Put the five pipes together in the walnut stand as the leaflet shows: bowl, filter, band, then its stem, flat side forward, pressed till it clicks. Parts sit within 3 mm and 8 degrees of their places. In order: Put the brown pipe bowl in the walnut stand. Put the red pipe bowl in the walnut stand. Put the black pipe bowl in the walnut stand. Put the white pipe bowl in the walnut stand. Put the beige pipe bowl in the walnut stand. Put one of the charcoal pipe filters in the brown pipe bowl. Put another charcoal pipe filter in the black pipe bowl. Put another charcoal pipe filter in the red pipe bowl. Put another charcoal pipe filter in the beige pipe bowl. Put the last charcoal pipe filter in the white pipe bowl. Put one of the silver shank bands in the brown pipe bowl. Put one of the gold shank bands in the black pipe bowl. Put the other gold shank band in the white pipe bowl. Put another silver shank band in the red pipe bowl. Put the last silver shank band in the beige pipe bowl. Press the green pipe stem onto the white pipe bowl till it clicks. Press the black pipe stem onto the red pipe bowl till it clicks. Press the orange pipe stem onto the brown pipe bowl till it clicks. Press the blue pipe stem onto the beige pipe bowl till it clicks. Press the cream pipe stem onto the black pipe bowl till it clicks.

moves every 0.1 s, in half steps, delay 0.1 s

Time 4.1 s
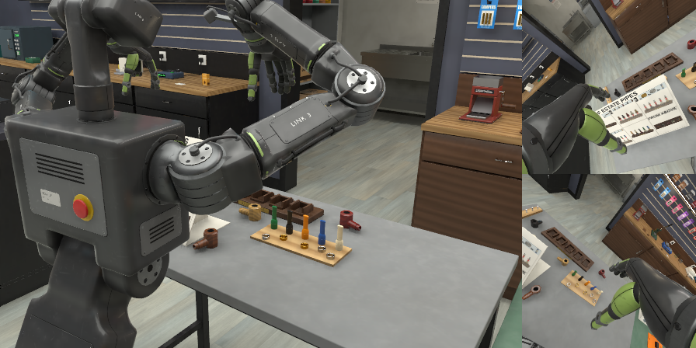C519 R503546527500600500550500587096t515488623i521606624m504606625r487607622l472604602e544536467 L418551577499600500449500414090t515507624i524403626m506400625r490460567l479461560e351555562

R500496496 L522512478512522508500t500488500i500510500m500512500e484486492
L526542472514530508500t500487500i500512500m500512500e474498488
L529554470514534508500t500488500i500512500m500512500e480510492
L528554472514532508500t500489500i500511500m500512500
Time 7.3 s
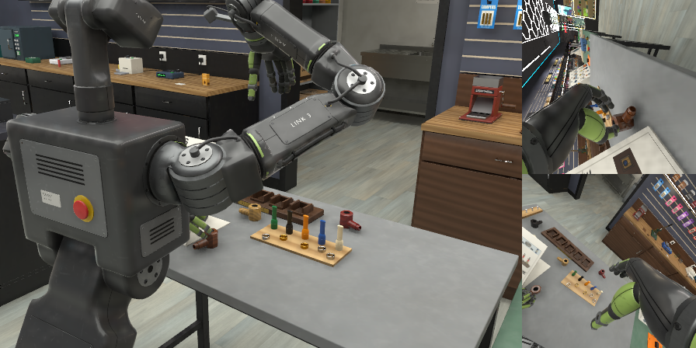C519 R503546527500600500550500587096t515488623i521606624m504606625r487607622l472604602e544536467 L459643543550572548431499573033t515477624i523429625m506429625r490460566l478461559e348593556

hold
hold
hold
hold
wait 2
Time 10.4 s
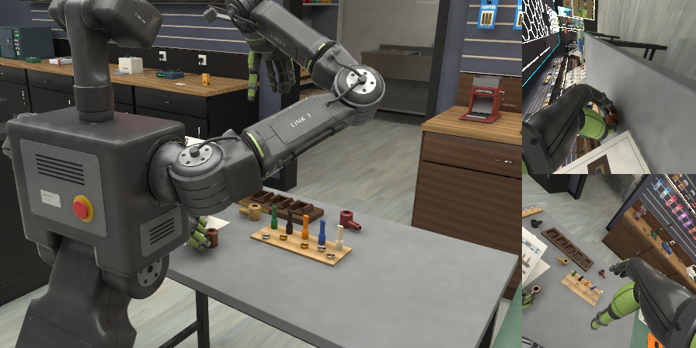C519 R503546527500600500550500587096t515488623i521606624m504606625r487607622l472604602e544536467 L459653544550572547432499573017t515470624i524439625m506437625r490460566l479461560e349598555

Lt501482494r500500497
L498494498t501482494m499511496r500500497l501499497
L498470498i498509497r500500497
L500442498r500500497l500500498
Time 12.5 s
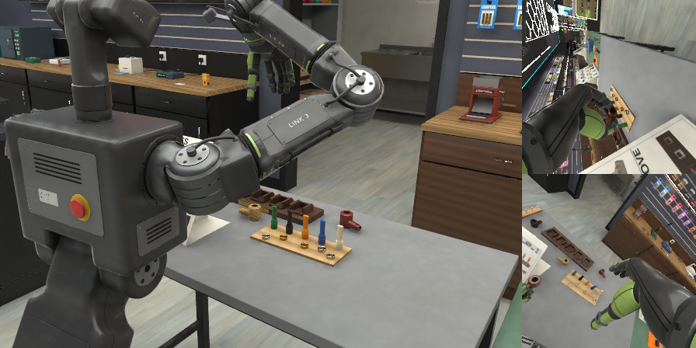C519 R501546526499600500551500586096t515488623i521606624m504606625r487607622l472604602e539536466 L458617544550573547432499573014t516468624i523439625m506438625r490457556l478458551e346579562

B490524485
B488528483
B486532481
B484537478
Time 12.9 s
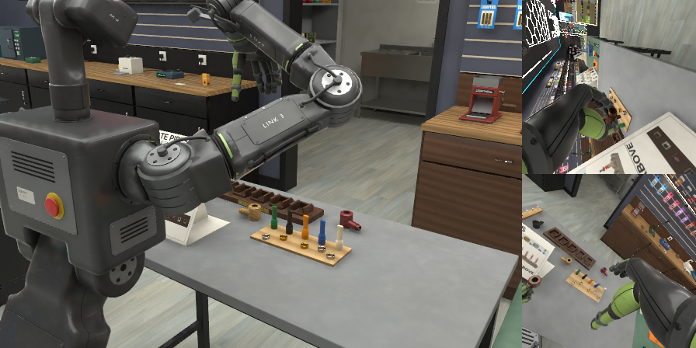C519 R492546524499600500555500584096t515488623i521606624m504606625r487607622l472604602e527536462 L449617544552573545435499576014t516468624i523439625m506438625r490457556l478458551e338579568

B483541475
B482544473
B481547472
B480550470
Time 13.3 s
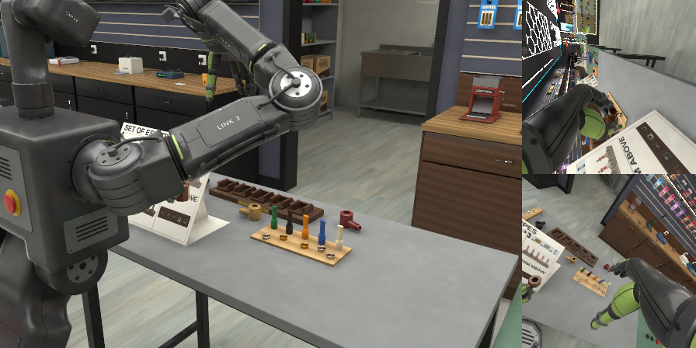C519 R478546521500600500561500579096t515488623i521606624m504606625r487607622l472604602e507536456 L437617545555573541441499581014t516468624i523439625m506438625r490457556l478458551e327579578

B479553468
B478556466
B476559464
Lt500482493i499508497 B475560464
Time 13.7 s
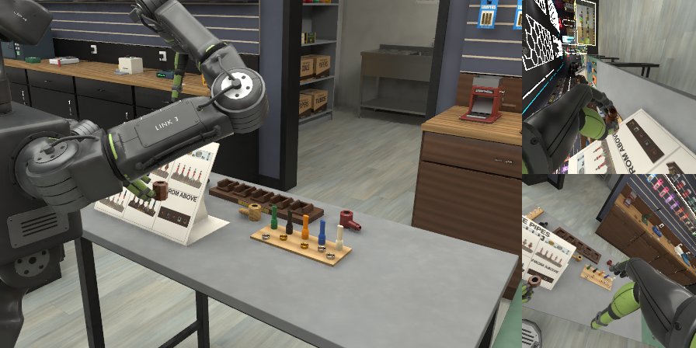C519 R462546520499600500568500573096t515488623i521606624m504606625r487607622l472604602e488536453 L423617547558573536449499586014t516468624i523439625m506438625r490457556l478458551e318579588

B475562463
B474565461
B474566460
B474567460
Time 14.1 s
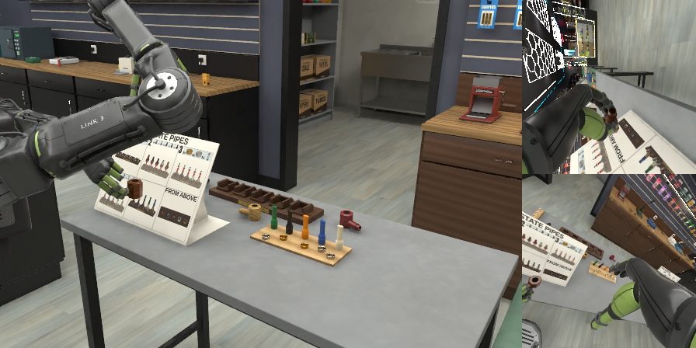C519 R440546520500600500576500565096t515488623i521606624m504606625r487607622l472604602e458536451 L404617551562573529459499591014t515468624i524440625m506438625r490457556l478458551e305579604

B474566460
B473567459
B473568459
B474567460
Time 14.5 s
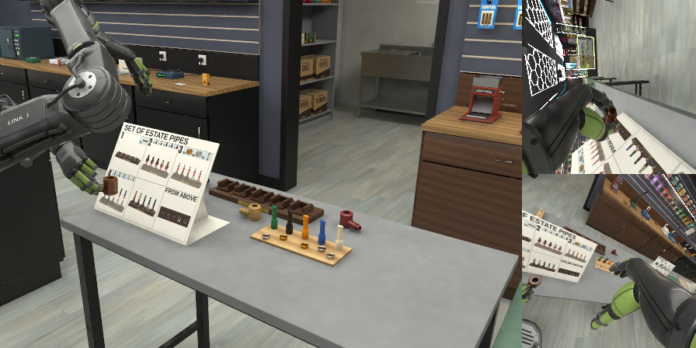C519 R417546524500600500583500555096t515488623i521606624m504606625r487607622l472604602e426536452 L385617559565573521470499596014t515468623i524440625m506438625r490457556l478458551e294579623

Lt500482494i499507498m500511495 B473567460
B474565461
B475564461
B475564461
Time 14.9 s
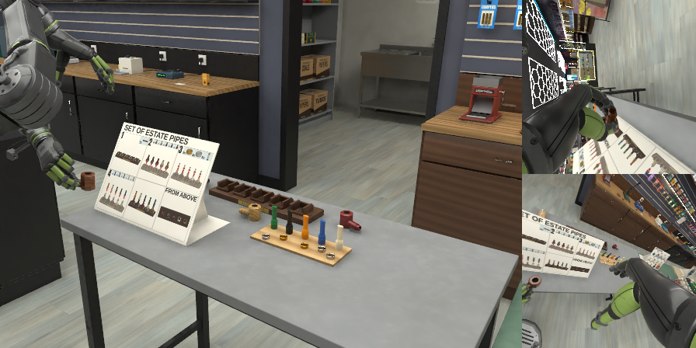C519 R394545530500600500589500545096t515488623i521606624m504606625r487607622l472604602e395536457 L367617568567573513482499598014t515468623i524440625m506438625r490457556l478458551e284579643

B475561463
B476560465
B478556467
B478554468
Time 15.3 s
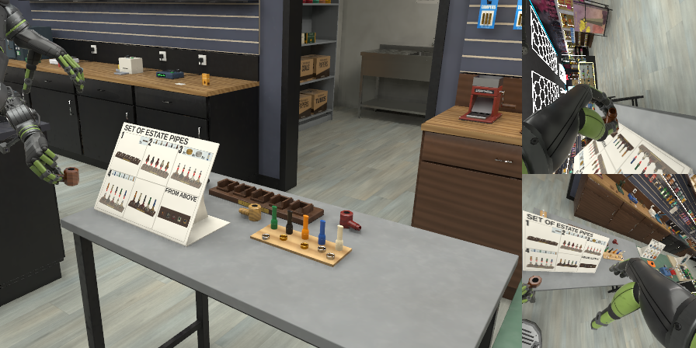C519 R374546538500600500594500534096t515488623i521606624m504606625r487607622l472604602e367536466 L352617579568573505494499600014t515468623i524440625m507438625r490457556l478458551e278579663

B479551468
B481547471
B482544473
R500500494 B483542475
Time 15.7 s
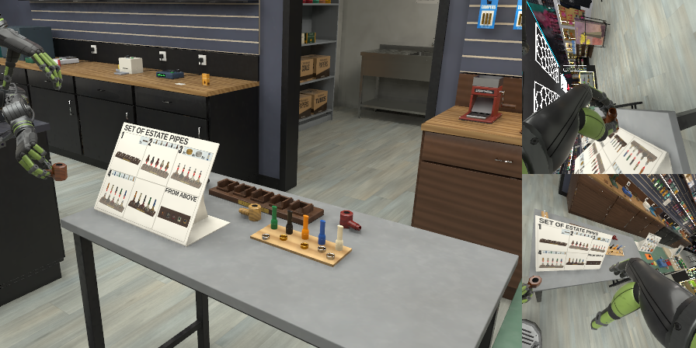C519 R358545546500600500597500525096t515488623i521606624m504606625r487607622l472604602e345536475 L340617590569573498503499600014t515468623i524440625m507438625r490457556l478458551e274579680

Lt501482494m499512494 B484538477
B486534480
B488529482
B489525485
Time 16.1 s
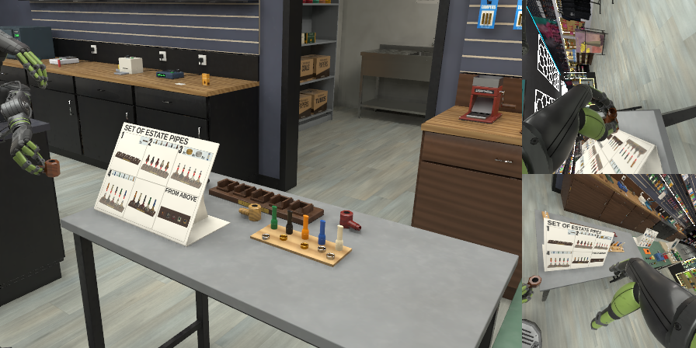C519 R347546554500600500598500518096t515488623i521606624m504606625r487607622l472604602e328536483 L332617598568573493510499599014t515469624i524440625m506438625r490457556l478458551e273579692

B491521487
B493517490
B495512493
B496507495
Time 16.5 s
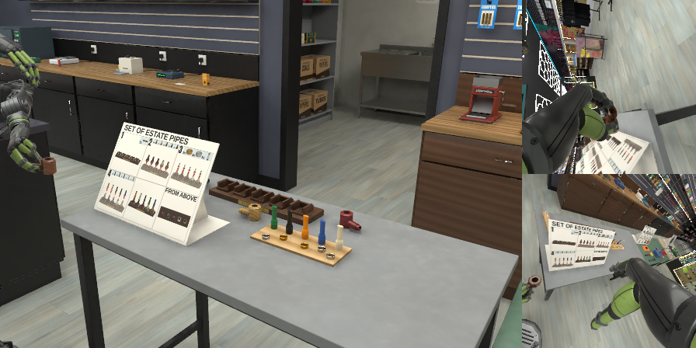C519 R341546558500600500599500514096t515488623i521606624m504606625r487607622l472604602e319536488 L328617603568573491514499599014t515469624i524440625m506438625r490457556l478458551e273579700

B498503498
B500502499
B501504498
B500506496
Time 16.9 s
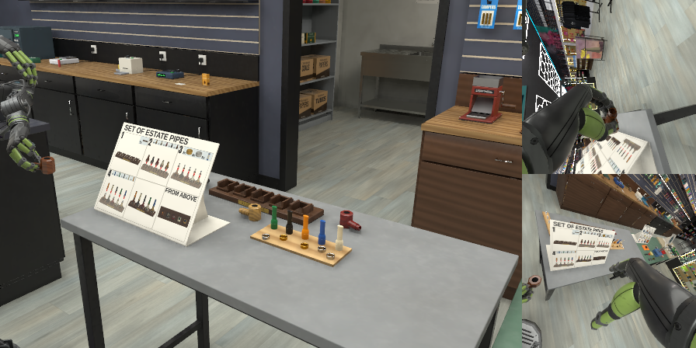C519 R340546558500600500599500513096t515488623i521606624m504606625r487607622l472604602e317536490 L327617604568573490515499599014t515469624i524440625m506438625r490457556l478458551e272579701

B500509494
B500513492
B500516491
B500518489
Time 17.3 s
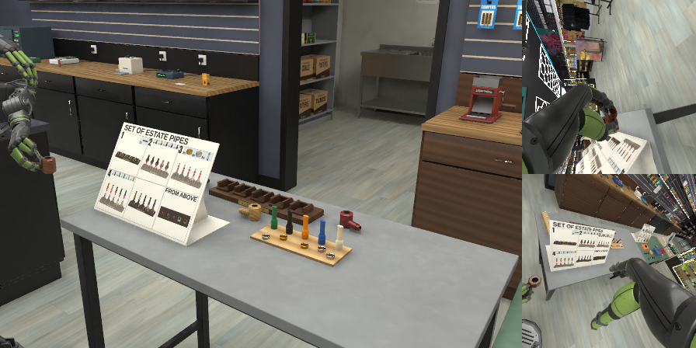C519 R339546560500600500599500512096t515488623i521606624m504606625r487607622l472604602e315536492 L327617606568573489517499599014t515469624i524440625m506438625r490457556l478458551e274579705

B500520487
B500523485
B501525484
B501528483
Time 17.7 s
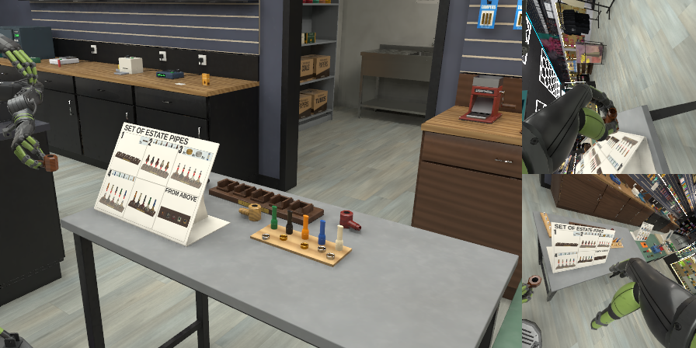C519 R337546565500600500600500508096t515488623i521606624m504606625r487607622l472604602e311536498 L327617611567573486521499598014t515469624i524440625m506438625r490457556l478458551e278579712

Lt502482494 B501531481
B500533479
B500536478
B501539476
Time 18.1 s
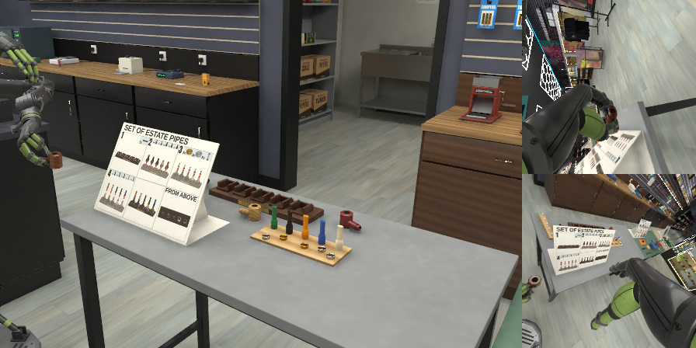C519 R335546573500600500600500501096t515488623i521606624m504606625r487607622l472604602e303536510 L328617620566573482527499596014t516469624i524440625m506439625r490457556l478458551e286579725

B501540475
B501542473
B501545472
B502548470
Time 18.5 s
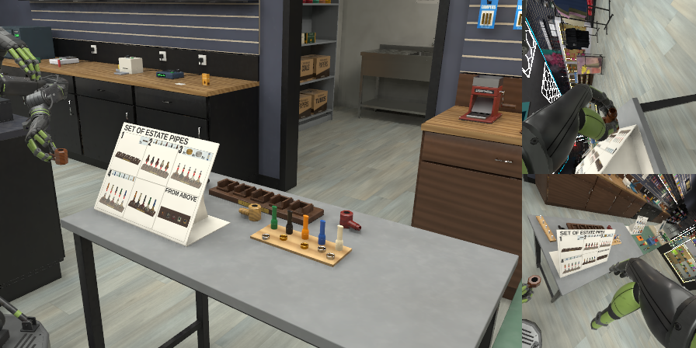C519 R333546582500600500600500494096t515488623i521606624m504606625r487607622l472604602e298536519 L329617629565573478533499594014t516469624i524440625m506439625r490457556l478458551e294579735

B501549470
B501551469
B502553467
B502555466
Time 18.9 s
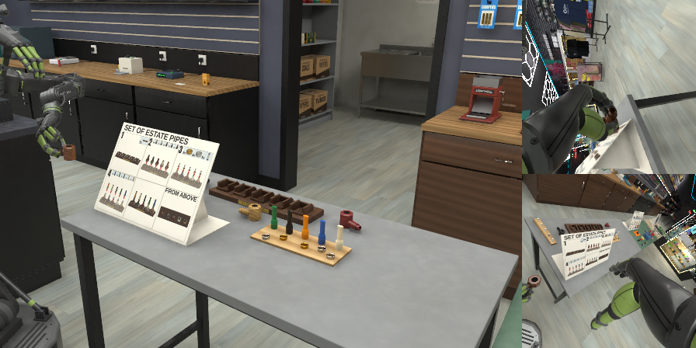C519 R331546594500600500599500485096t515488623i521606624m504606625r487607622l472604602e291536535 L332617642562573472542499591014t516469624i524440625m506439625r490457556l478458551e306579751

B502556465
B502557464
B502559463
B502560462
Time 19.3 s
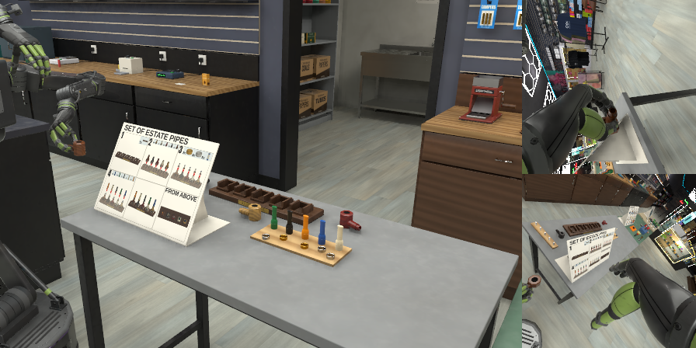C519 R331546608500600500597500475096t515488623i521606624m504606625r487607622l472604602e284536554 L336617655559573465552499586014t516469624i524440625m506439625r490457556l478458551e323579766

B502561462
B502564461
B502564461
B503565459
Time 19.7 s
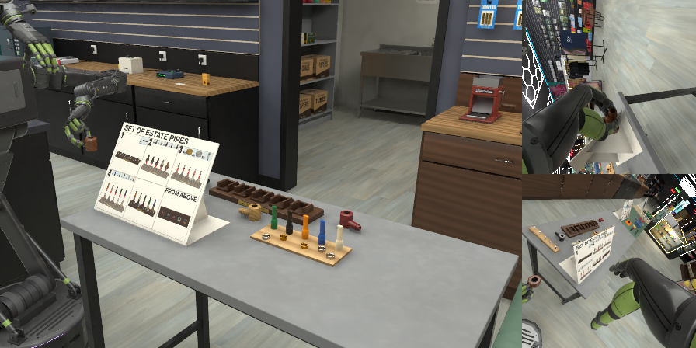C519 R332546624500600500593500463096t515488623i521606624m504606625r487607622l472604602e279536575 L343617670554573459561499579014t516469624i524440625m506439625r490457556l478458551e343579782

B503565459
B502566459
B502567458
B503567458
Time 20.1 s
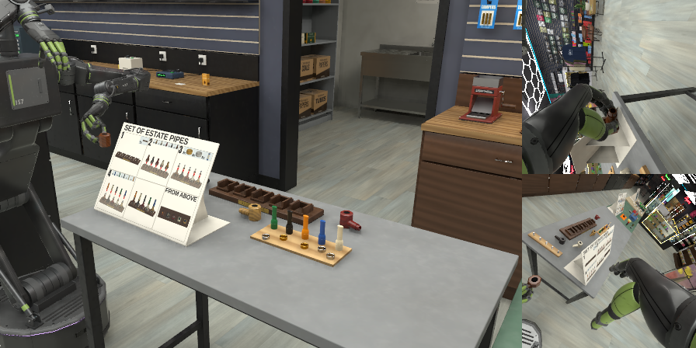C519 R336546642500600500587500451096t515488623i521606624m504606625r487607622l472604602e277536604 L353617686548573451572499570014t516469624i524440625m506439625r490457556l478458551e372579798

B503567458
Lt500482494 B503568458
B503567458
B502567458
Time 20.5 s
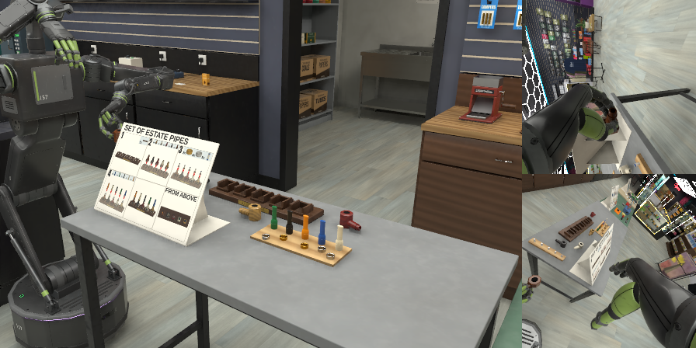C519 R341546656500600500581500441096t515488623i521606624m504606625r487607622l472604602e277536622 L363617698542573446579499561014t516469624i524440625m506439625r490457556l478458551e391579806

B502568457
B503568458
B503567459
B502567458
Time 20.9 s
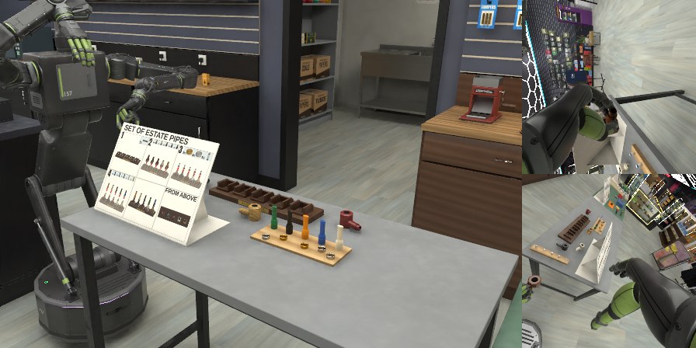C519 R350546673500600500572500430096t515488623i521606624m504606625r487607622l472604602e283536651 L377617711534573440587499549014t516469624i524440625m506439625r490457556l478458551e424579815

B502567458
B503566459
B503564460
B502563461
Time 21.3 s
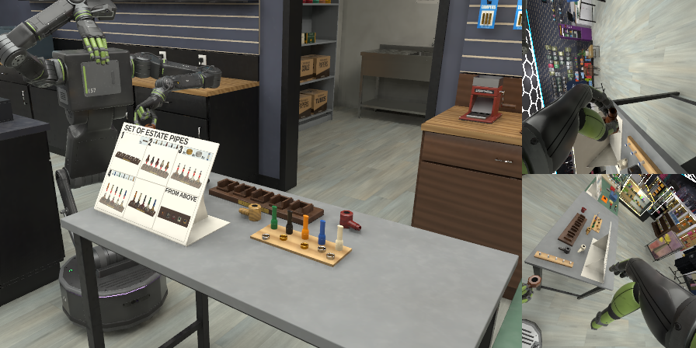C519 R358546685500600500563500423096t515488623i521606624m504606625r487607622l472604602e288536668 L390617720527573437592499539014t516469624i524440625m506439625r490457556l478458551e444579818

B502562461
B502562461
B502560463
B502558464
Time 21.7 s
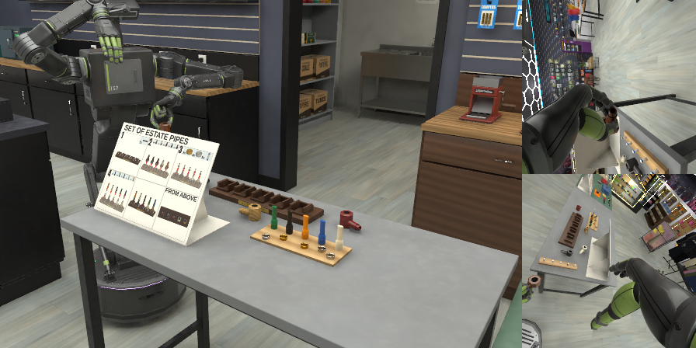C519 R368546697500600500553500415096t515488623i521606624m504606625r487607622l472604602e296536689 L404617728519573434596499527014t516469624i524440625m506439625r490457556l478458551e470579818

B502557464
B502555465
B502554466
B501553468
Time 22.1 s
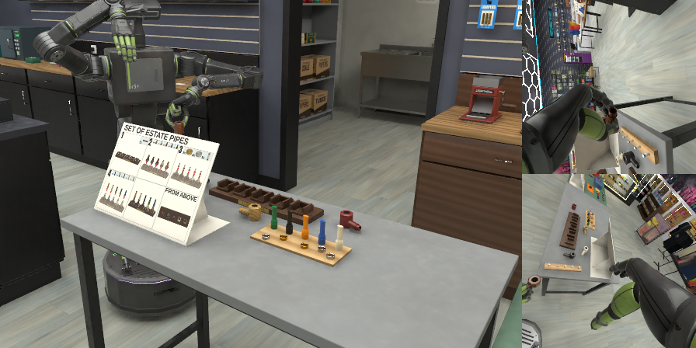C519 R379546707500600500544500410096t515488623i521606624m504606625r487607622l472604602e306536706 L418617733512573433599499517014t516469624i524440625m506439625r490457556l478458551e493579816

B501551469
B501548470
B501546471
B501544472
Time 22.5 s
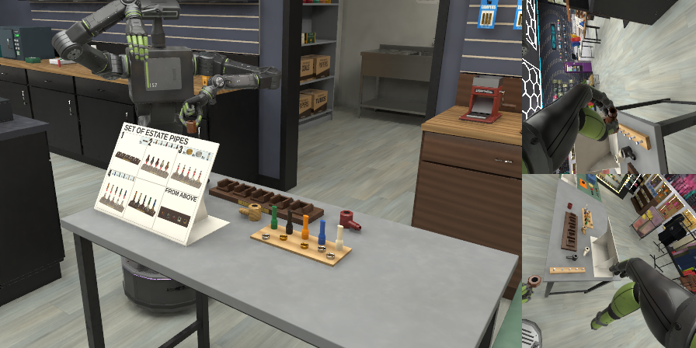C519 R389546715500600500535500406096t515488623i521606624m504606625r487607622l472604602e317536721 L431617737505573432600499507014t516469624i524440625m506439625r490457556l478458551e513579812

B502542474
B501540475
B501538477
B501535478
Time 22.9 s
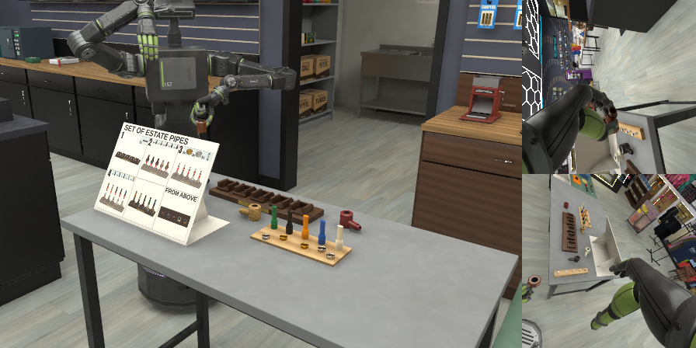C519 R398546720500600500527500404096t515488623i521606624m504606625r487607622l472604602e327536732 L441617739500573432600499499014t516469624i524440625m506439625r490457556l478458551e530579807

B501533480
B500530481
B500528483
B500525484
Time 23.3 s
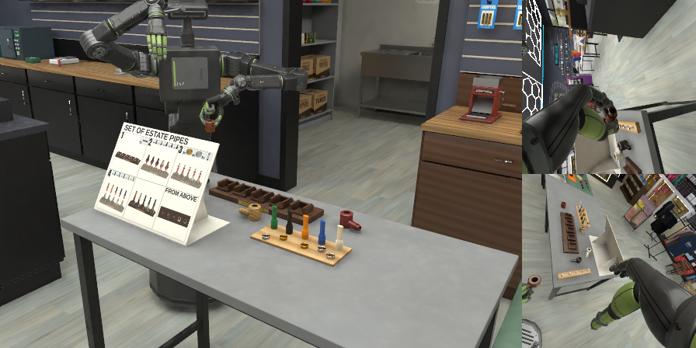C519 R406546724500600500521500402096t515488623i521606624m504606625r487607622l472604602e335536741 L450617740496573432600499493014t516469624i524440625m506439625r490457556l478458551e543579803

B501522486
Lt499482494m500512494 B501519488
B500517490
B500514491
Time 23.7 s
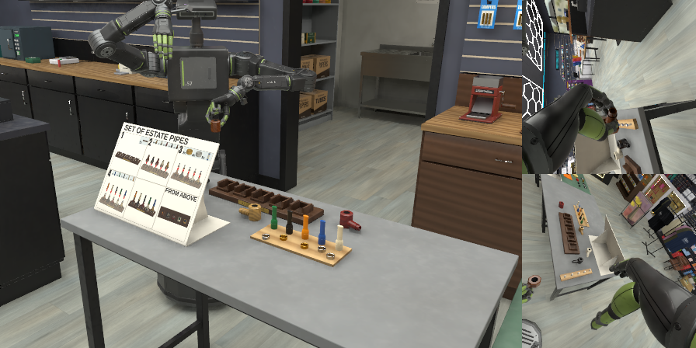C519 R411546726500600500517500401096t515488623i521606624m504606625r487607622l472604602e341536746 L456617741493573432599499489014t516469624i524440625m506439625r490457556l478458551e551579799

B500511493
B500508495
B500506496
hold
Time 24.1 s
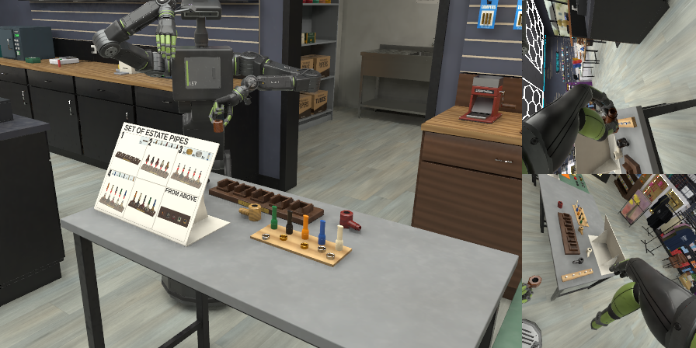C519 R414546727500600500515500401096t515488623i521606624m504606625r487607622l472604602e345536749 L459617741491573432599499486014t515469624i524440625m508439625r490457556l478458551e556579797

B500502498
B501505496
B502510491
B504515487
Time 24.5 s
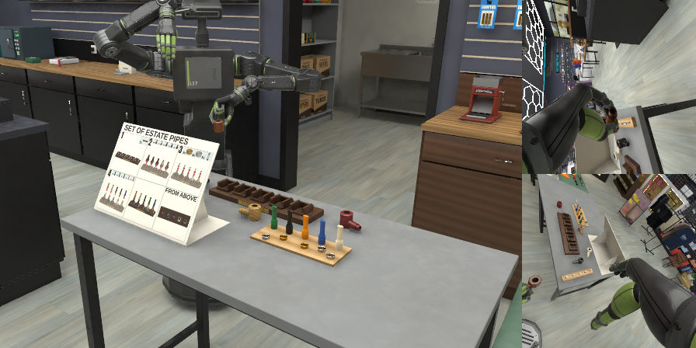C519 R413546727500600500514500401096t515488623i521606624m504606625r487607622l472604602e345536750 L459617741491573432599499485014t515469624i524440625m508439625r490457556l478458551e557579796

B505520482
Lt501481494i498505498m498512494 B507526478
B508530473
B509534470
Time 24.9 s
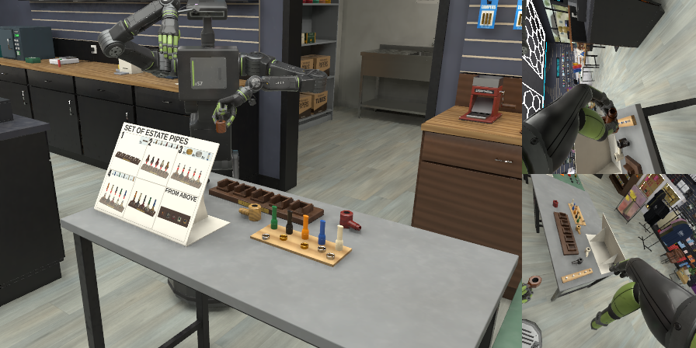C519 R417546727500600500509500400096t515488623i521606624m504606625r487607622l472604602e350536753 L463617738487573433598499480014t515469624i524440625m507439625r490457556l478458551e563579788

B510538466
B511542462
B512546459
B514550456
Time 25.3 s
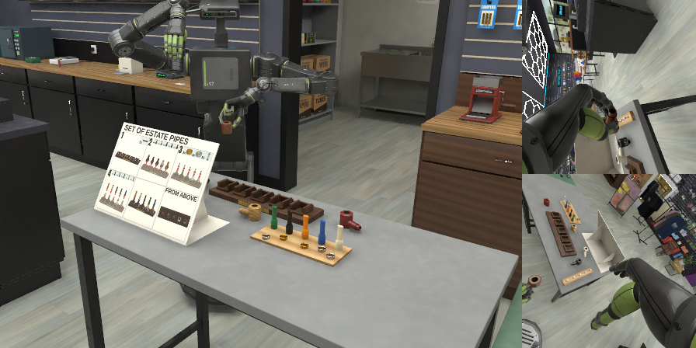C519 R423546727500600500498500400096t515488623i521606624m504606625r487607622l472604602e359536759 L470617733480573434595499470014t515469624i523439625m506439625r490457556l478458551e575579772

B515552453
B516555450
B516558449
B517560447
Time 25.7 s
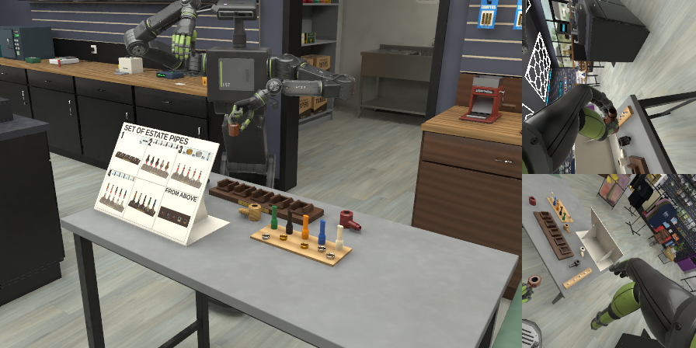C519 R431546725500600500484500401096t515488623i521606624m504606625r487607622l472604602e372536767 L479617725471573438590499457014t515469624i523439625m506439625r490457556l478458551e588579748

B518562444
Lt501480493i499507498m500513493 B519563443
Lt501479493 B519564442
B518564442
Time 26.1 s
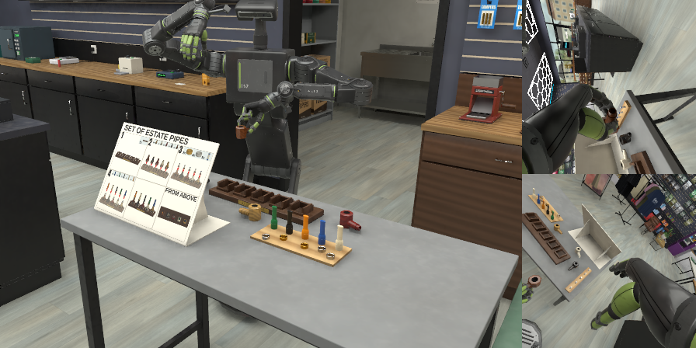C519 R442546721500600500466500406096t515488623i521606624m504606625r487607622l472604602e394536773 L488617711460573445580499441014t515469624i523439625m507439624r490457556l478458551e601579710

Lt501478492i499508498 B518564442
B519565442
Lt501477492 B519564443
Lt501477491 B518563444
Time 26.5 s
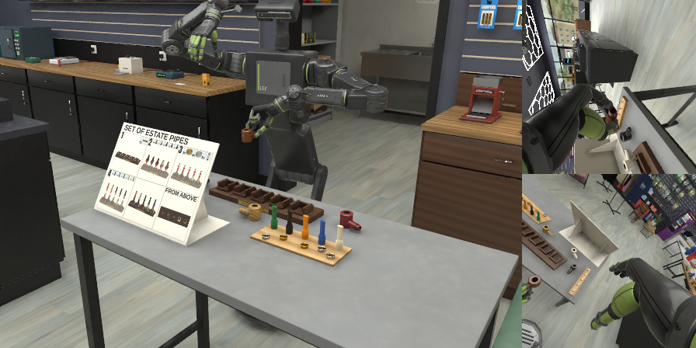C519 R450546717500600500451500413096t515488623i521606624m504606625r487607622l472604602e408536775 L494617700452573452570499429014t515469624i523440625m508439624r490457556l478458551e605579685

B518561445
B517559446
B517558448
B516556450
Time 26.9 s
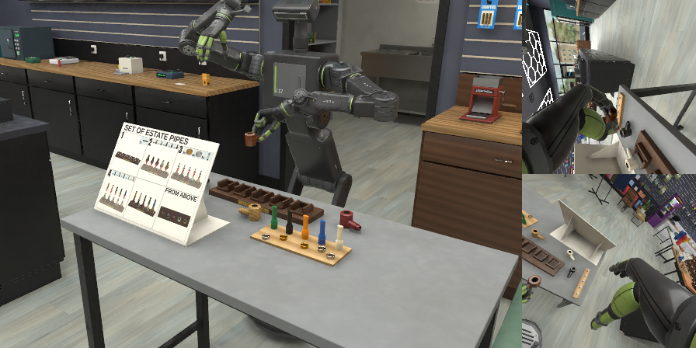C519 R458546709500600500437500422096t515488623i521606624m504606625r487607622l472604602e427536775 L499617685444573460557499418014t516468624i523439625m508439624r490457556l478458551e605579653

B515553453
B513549457
B512545459
B512542462
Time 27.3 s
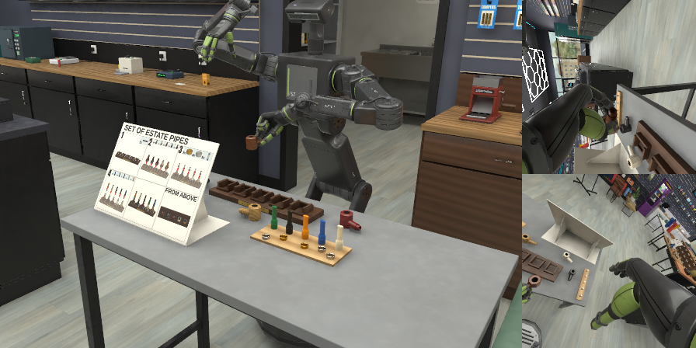C519 R464546701500600500426500433096t515488623i521606624m504606625r487607622l472604602e445536771 L501617672439573470543499410014t516468624i523439625m508439624r490457556l478458551e600579620

B511538466
B509534470
B507530473
B506526477
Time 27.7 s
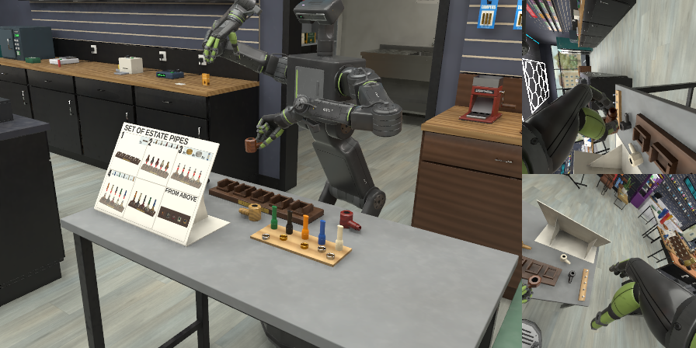C519 R467546697500600500420500440096t515488623i521606624m504606625r487607622l472604602e453536769 L500617664436573476535499406014t516468624i523439625m508439624r490457556l478458551e595579606

B505520482
B504515487
B503510491
hold
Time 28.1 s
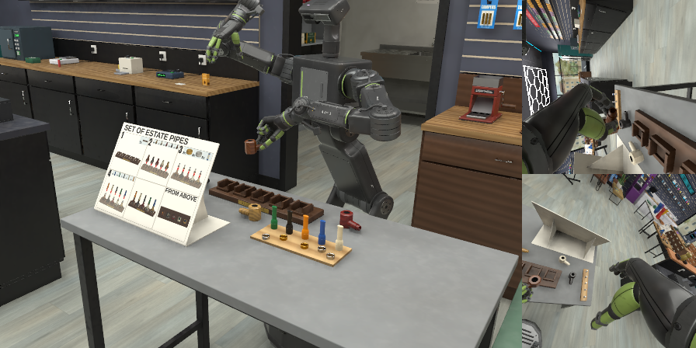C519 R469546694500600500416500445096t515488623i521606624m504606625r487607622l472604602e459536766 L500617659435573480529499404014t516468624i523439625m508439624r490457556l478458551e591579594

hold
hold
hold
hold
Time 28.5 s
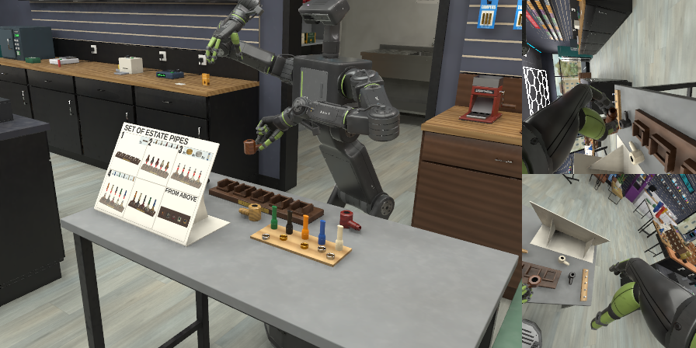C519 R468546694500600500416500445096t515488623i521606624m504606625r487607622l472604602e459536766 L500617659435573480529499404014t516468624i523439625m508439624r490457556l478458551e591579594

hold
hold
hold
hold
